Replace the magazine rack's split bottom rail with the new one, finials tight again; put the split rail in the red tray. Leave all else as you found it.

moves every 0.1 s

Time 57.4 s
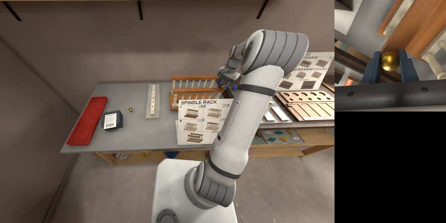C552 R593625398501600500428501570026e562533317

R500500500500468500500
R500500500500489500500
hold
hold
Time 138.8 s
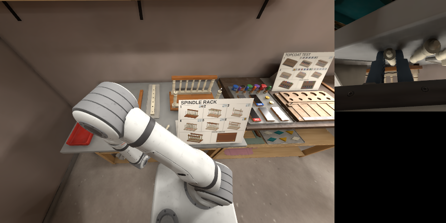C552 R489675329538560571412499547016e470547286

R500500500500500500504
hold
hold
R500500500500500500516
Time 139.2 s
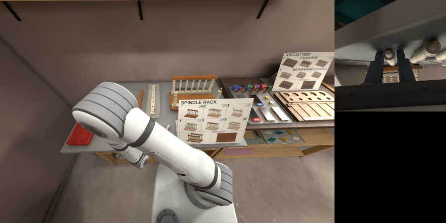C552 R489675329538560571412499547020e470547286

hold
hold
hold
hold
hold
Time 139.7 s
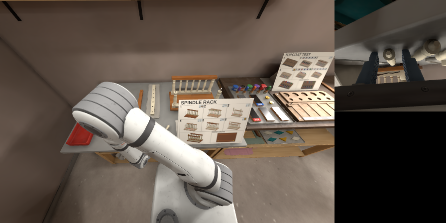C552 R489675329538560571412499547036e470547286

R500493500
R500476500
R502458500499501500506
R504445500498504501500
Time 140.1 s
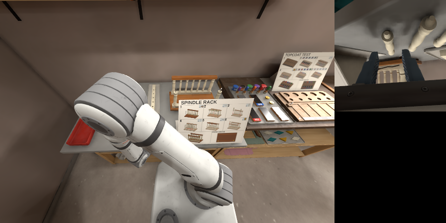C552 R489665329538560570412499548036e480537283

R508439500497510502500
R512438500496518503500
R517440501494524505500
R522442503493528507500
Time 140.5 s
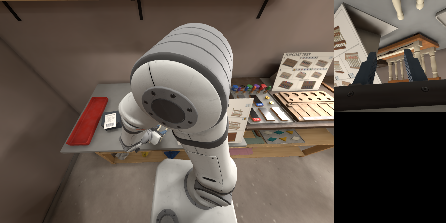C552 R494638329549567555426499567042e510520276

R528444504493531508500
R532447507494533508500
R536452510495533509500
R541457514496532510500
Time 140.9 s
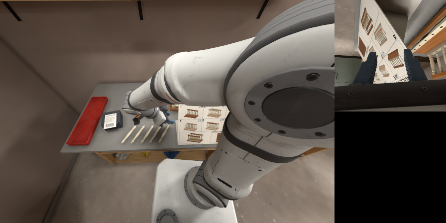C552 R508615332557579522465499594042e531514270

R544463519498532510500
R546470523499532510500
R547476527500532510500
R549482531502532510500
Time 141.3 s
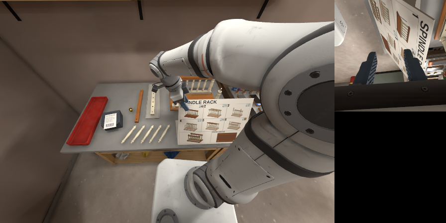C552 R528601341547588495512500599042e538514267

R549488534503532510500
R548494537504532509500
R548498540505532508500
R547502542507532508500
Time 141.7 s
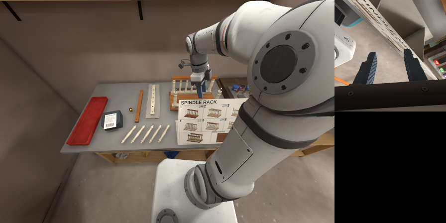C552 R548598357527595482556500583042e540515278

R547505543508532507500
R546507544509532506500
R546510545509532506500
R546513545510532505500
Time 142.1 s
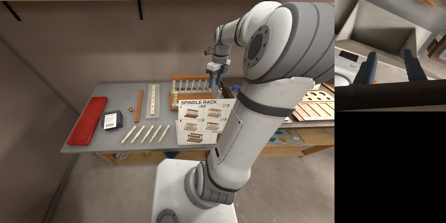C552 R568600375507599486588500547042e547519295

R547517545510531503500
R546521544509527501500
R542527539508521500500
R533535529505514500500
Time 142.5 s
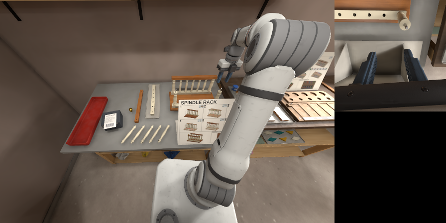C552 R587608393500600498600500510042e557527309

R522538518503508500500
R511538509
R503530503
R500515500
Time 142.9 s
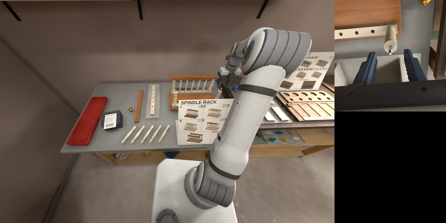C552 R593623398500600500600500503042e562532316

hold
hold
hold
R499511500
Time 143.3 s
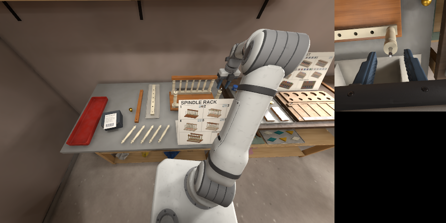C552 R593624398500600500600500503042e562532317

R500521500
R500527500
R500528500
R500526499
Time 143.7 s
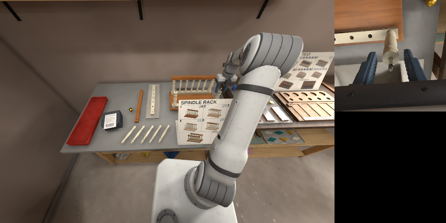C552 R593635398500600500600500503042e563535320

R500522500
R500515500
R500507500
R500502500
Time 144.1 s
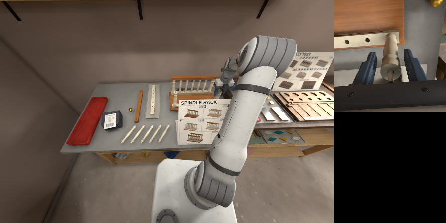C552 R593642398500600500600500503042e564537322

hold
R500500500500500500460
R500499500500500500460
R500499499500500500460
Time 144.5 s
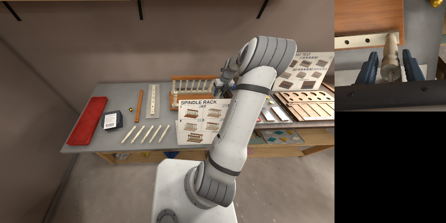C552 R593642398500600500600500503034e564537322

R500500500500500500467
R500500500
hold
hold
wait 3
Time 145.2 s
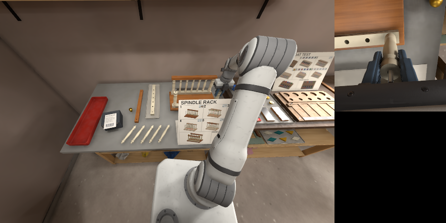C552 R593642398500600500600500503025e564537322

R500486500
R500471500
R499455499
R500445499
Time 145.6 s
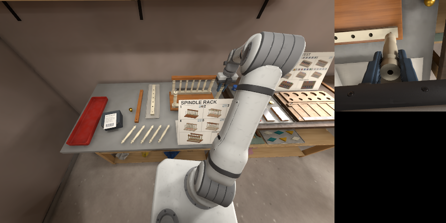C552 R593627398500600500600500503025e562534318

R500440500
R500439500
R500442500
R499448501
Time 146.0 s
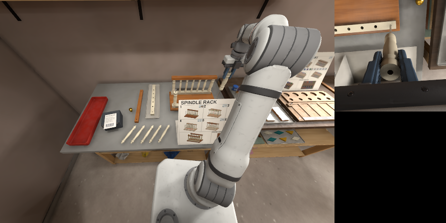C552 R593602398500600500600500503025e560529312

R497462507
R494478515
R490501527
R487521534
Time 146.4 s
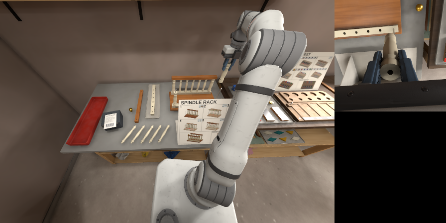C552 R590596407500600500600500503025e560532317

R486541532
R488555524
R491561513
R493564505
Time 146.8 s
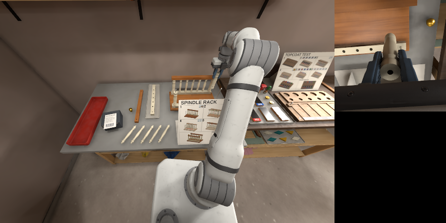C552 R585620416500600500600500503025e559540327

R495563501
R497560499
R499549499
R499535499
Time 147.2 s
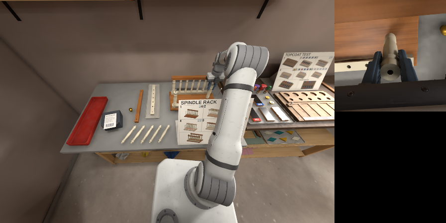C552 R584643416500600500600500503025e560546333

R500520499
R500510499
R500503500
hold
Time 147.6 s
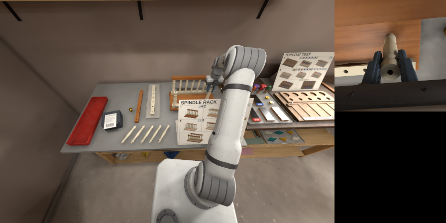C552 R584647416500600500600500503025e561548335

hold
R500500500
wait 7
R500500500500500500517
hold
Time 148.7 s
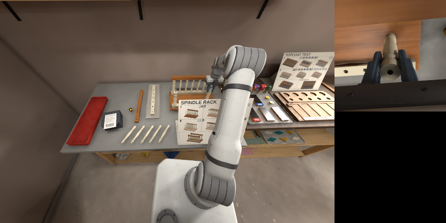C552 R584647415500600500600500503030e561548335

hold
hold
R500497500
R500487500
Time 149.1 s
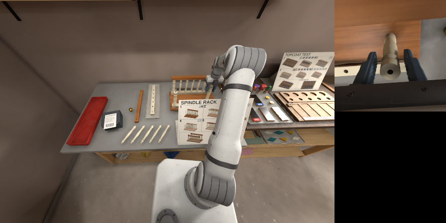C552 R584647415500600500600500503042e561548334

R500475500
R500464499
R498459499
R491461497
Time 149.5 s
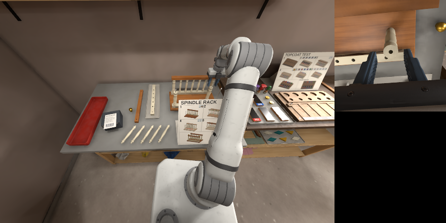C552 R583631415500600501600500503042e559543330

R480467493
R465473489
R452478486
R446483484
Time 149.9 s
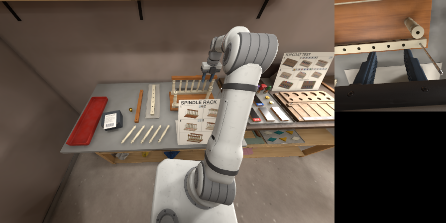C552 R566620410501600501600499503042e552535323

R444486484
R444488484
R443490484
R443492484
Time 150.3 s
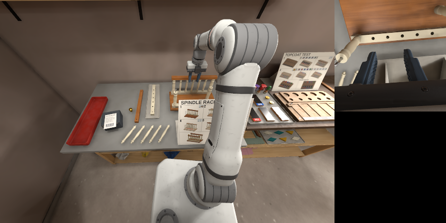C552 R541615403501600501600499503042e542529315

R444495484
R446499484
R451503485
R465510489
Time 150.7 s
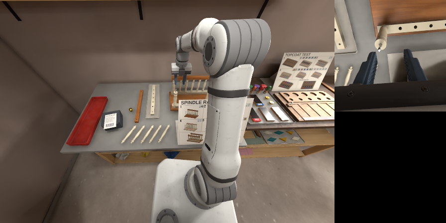C552 R519615397501600501600499503042e534526310

R480516494
R492522497
R498522500
R500514500
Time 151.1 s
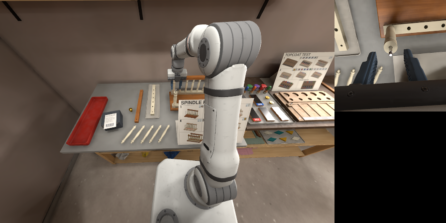C552 R515624396500600500600500503042e531527311

hold
hold
hold
R500510501
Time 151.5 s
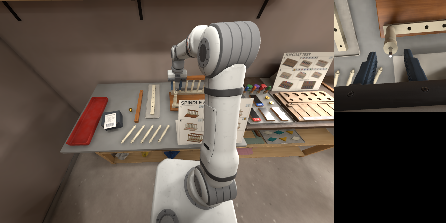C552 R515625396500600501600500503042e531527312

R500520500
R500527500
R500528500
R500526500
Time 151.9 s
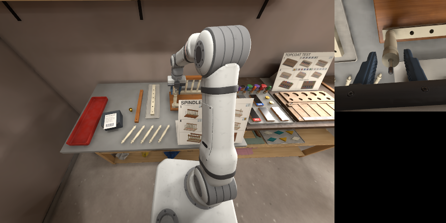C552 R515636396500600500600500503042e530530316

R500522500
R500514500
R500507499
hold
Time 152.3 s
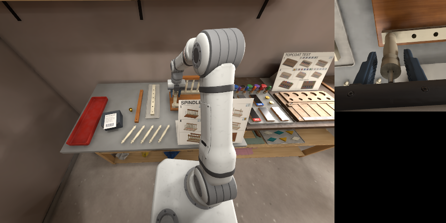C552 R515642396500600500600500503042e530532319

R500500500
R500500500500500500460
R500500500500500500460
R500500500500500500460
hold
R500499500500500500467
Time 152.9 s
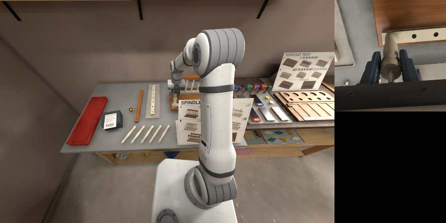C552 R515642396500600500600500503025e530532319

hold
hold
hold
R500488500
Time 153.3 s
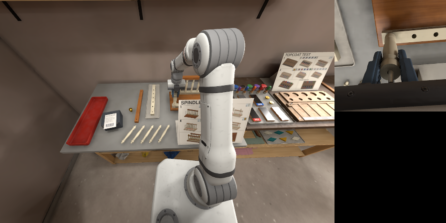C552 R515641396500600500600500503025e530532319

R500475500
R500462499
R500453500
R500448500
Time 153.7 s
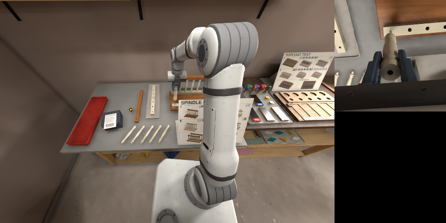C552 R515624396500600501600500503025e531528313

R500446500
R500448500
R500452500
R500462500
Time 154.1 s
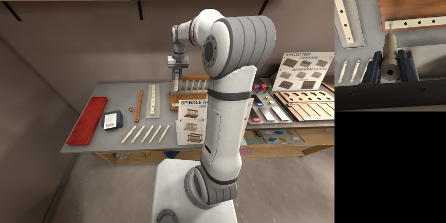C552 R515602396500600501600500503025e532524306

R500473501
R501485509
R502496518
R504511530
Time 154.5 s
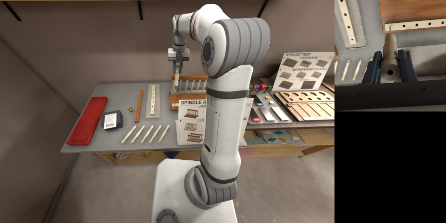C552 R516597401500600500600500503025e532525309

R507524537
R511539533
R513550522
R513556510
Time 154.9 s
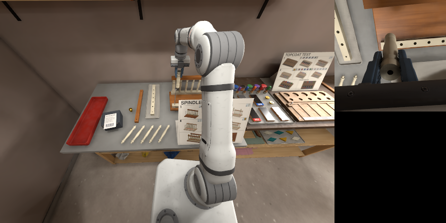C552 R521615414500600500600500503025e532534322

R511558502
R507558499
R504555499
R502545500
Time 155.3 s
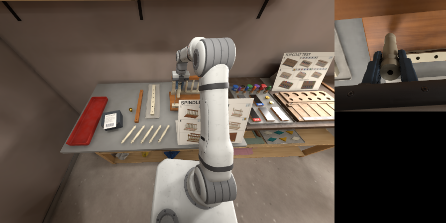C552 R524640414500600500600500503025e533540329

R501532500
R500518499
R499510499
hold
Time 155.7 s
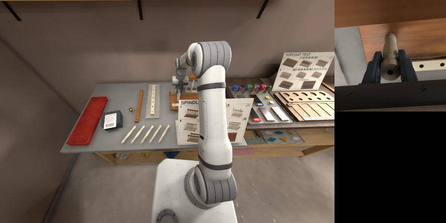C552 R524648414500600500600500503025e532543333

hold
R500501500500500500517
hold
hold
hold
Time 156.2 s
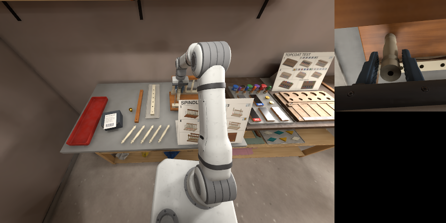C552 R524648414500600500600500503041e532543333

R500499500
hold
R500497500
R500488500
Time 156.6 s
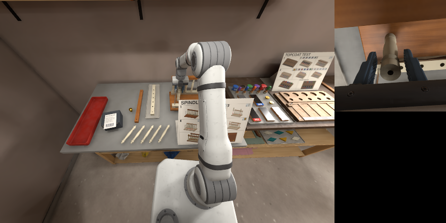C552 R524647414500600500600500503042e532543332

R500476500
R500464500
R501458499500498500503
R507460497500490500500
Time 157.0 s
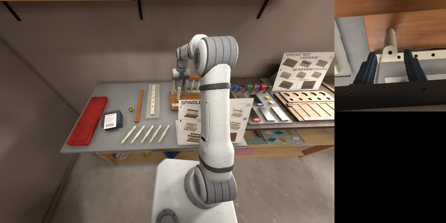C552 R524631414500600501600500506042e533539328

R516468494500480500500
R526484490500470500500
R532499487500462500500
R533512486499459500500
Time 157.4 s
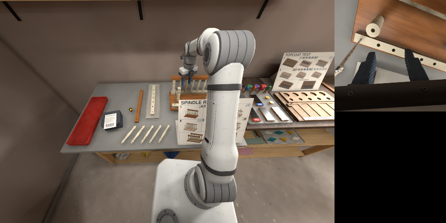C552 R534626410500600501589500545045e538534322

R531519487499458499500
R528524487500458499500
R525526486500458500500
R524527485500458500500
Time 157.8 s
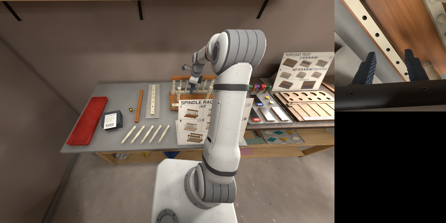C552 R548637403500600500538500592045e543533321

R522528486500460500500
R520526486500469500500
R518522487500479500500
R511513492500489500500
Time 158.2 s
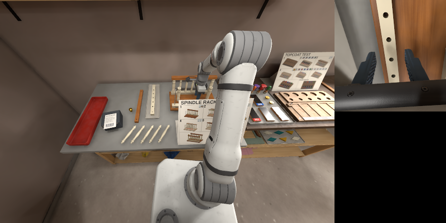C552 R556648397500600500498500600045e547534322

hold
hold
hold
hold
hold
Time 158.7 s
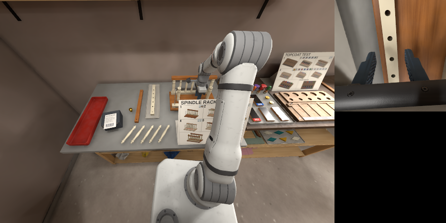C552 R556648397500600500497500600045e548534322

R500511500
R500523500
R500531500
R500532499
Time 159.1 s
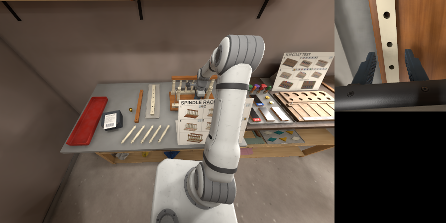C552 R556658397500600500497500600045e548537326

R500530499
R500526500
R500517500
R500507500501500499500
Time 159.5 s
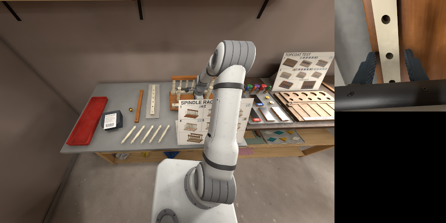C552 R556668397500600500497500600045e549542332

hold
R499500500
R500500500
R500500500500500500460
R500500500500500500460
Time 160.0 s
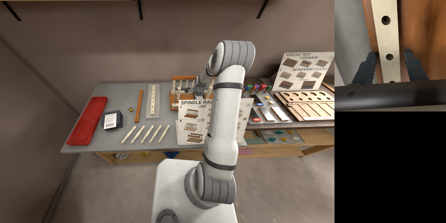C552 R556668397501600501497499600045e548542332

R500500500500500500460
R500499500500500500464
hold
hold
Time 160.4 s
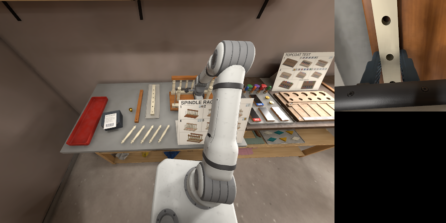C552 R556668397501600501497499600028e548543332

hold
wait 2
R500488499
R500474499
R500459499
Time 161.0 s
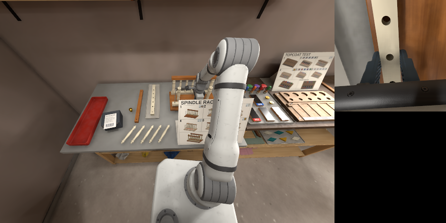C552 R556661397501600501497499600028e548540329

R500450500
R500445500
R500444500
R500443500
